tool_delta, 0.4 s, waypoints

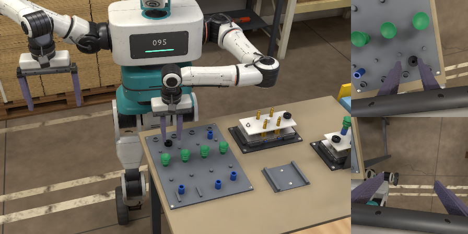R -354 736 949, 0 100 0, -99 0 -17, 128. L -3 951 1041, 1 100 1, -98 1 -18, 41. Base. Camera 991, 1 64 77, 100 -1 0

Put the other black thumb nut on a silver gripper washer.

R500500500500500500500 L500511502500501495500 B500500500
